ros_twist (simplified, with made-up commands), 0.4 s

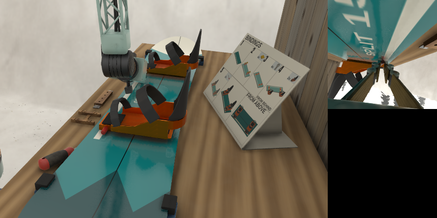R 396 -583 28, 90 -2 -44, 2 100 0, 12. Base. Camera -770 -818 483, 89 9 -46, 14 -99 7

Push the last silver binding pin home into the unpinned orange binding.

twist: {linear: {x: 0.091, y: -0.001, z: 0.000}, angular: {x: 0.00, y: 0.00, z: 0.00}}
gripper: {position: 0.000}
cmd_vel: {linear: {x: 0.000, y: 0.000}, angular: {z: 0.000}}
